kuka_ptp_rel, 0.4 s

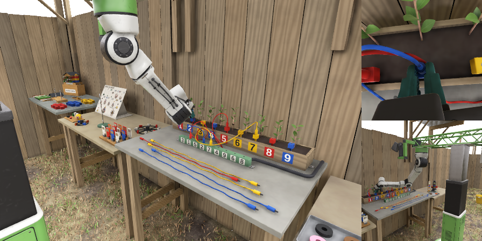R joints -163 -41 103 84 8 -72 58, 951 214 126, 61 5 -79, 8 -100 0, 12. Torso joints 572. Base. Camera -93 -712 538, 68 67 -30, 70 -72 -2

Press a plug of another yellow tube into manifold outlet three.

PTP_REL {A1 0.04, A2 0.07, A3 -0.03, A4 0.17, A5 -0.05, A6 -0.13, A7 0.02}
GRIP(24.5)
